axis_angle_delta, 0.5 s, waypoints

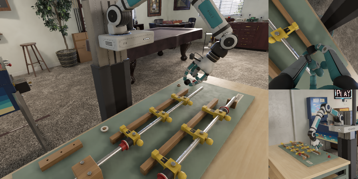R 517 102 104, -49 -28 -83, -11 96 -26, 39, tips 0 28 99, 20 -6 151, 16 22 109, -16 22 108, -20 -6 151. Base. Camera 865 -600 452, -67 58 -47, 67 74 -6

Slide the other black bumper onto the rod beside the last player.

position: 2.9 6.5 -1.1; rotation: -0.68 -0.70 0.23 21.2; gripper: 3.9; thumb: 0.0 0.0 0.0; index: -0.9 0.1 -0.4; middle: 0.0 0.0 0.0; ring: 0.0 0.0 0.0; little: 0.8 0.0 -0.3
base: 0.0 0.0 0.0
